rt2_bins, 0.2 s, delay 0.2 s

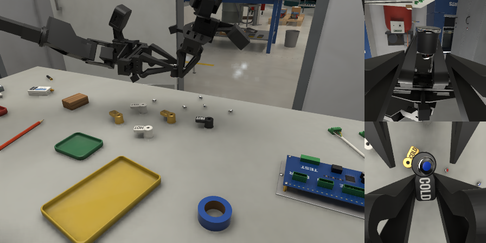R 486 -125 124, -2 31 -95, 98 18 4, 16. L 479 -95 146, 19 -98 -10, 98 19 2, 44. Camera -77 -329 331, 81 30 -50, 34 -94 0

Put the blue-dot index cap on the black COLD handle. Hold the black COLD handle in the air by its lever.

0 128 128 128 128 128 128 232 130 133 123 128 132 129 83
